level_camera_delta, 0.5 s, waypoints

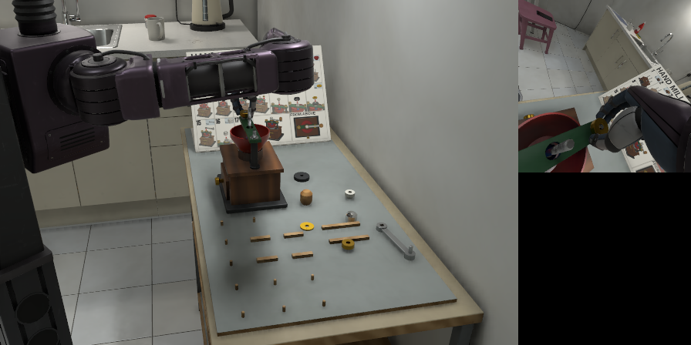R -37 449 1189, 0 100 -1, -72 1 69, 23, tips 13 19 105, 20 53 106, 6 55 106, -8 34 56, -18 33 50. Base. Camera 656, 0 46 89, 100 0 0

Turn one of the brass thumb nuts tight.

R501501499499601499482t502520494i498490497m499491497r500500497l500500498 B500500500
